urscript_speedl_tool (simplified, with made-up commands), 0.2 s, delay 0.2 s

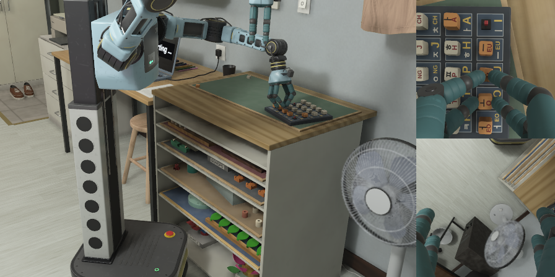R 147 239 1326, 0 100 0, 13 0 99, 112, tips 19 -66 131, 19 66 131, -19 66 131, -19 -66 131. L 297 581 1733, 13 94 -31, -92 0 -40, 2, tips 19 10 129, 19 -8 128, -19 -15 131, -19 14 131. Base. Camera 636, 0 39 92, 100 -1 0

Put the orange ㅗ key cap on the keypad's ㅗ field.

right: speedl(in_tool([0.000, 0.000, 0.000, 0.00, 0.00, 0.00]), a=5)
right: rq_move(0)
right: set_thumb([0.000, 0.000, 0.000])
right: set_index([0.000, 0.000, 0.000])
right: set_middle([0.000, 0.000, 0.000])
right: set_ring([0.000, 0.000, 0.000])
left: speedl(in_tool([0.000, 0.000, 0.000, 0.00, 0.00, 0.00]), a=5)
left: rq_move(255)
left: set_thumb([0.000, 0.124, 0.082])
left: set_index([0.000, -0.167, 0.136])
left: set_middle([0.000, -0.166, 0.130])
left: set_ring([0.000, 0.162, 0.131])
set_base([0.000, 0.000, 0.00])
